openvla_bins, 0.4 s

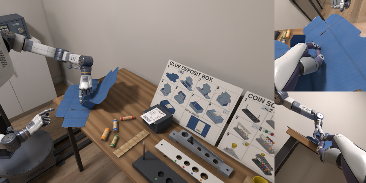R -501 167 1149, 57 6 82, 35 -92 -17, 0, tips 33 78 95, 29 110 122, 5 40 64, -10 38 59, -22 37 54. L -333 29 1269, 0 79 61, -3 -61 79, 0, tips 33 -78 94, 29 -110 121, 5 -40 64, -10 -38 59, -22 -38 55. Base. Camera 1553, 0 -81 -58

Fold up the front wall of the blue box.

138 137 153 127 128 128 0 128 128 128 128 128 128 128 128 128 128 128 128 128 128 128 128 128 128 128 128 128 0 128 128 128 128 129 129 128 128 128 128 128 128 128 128 128 128 128 128
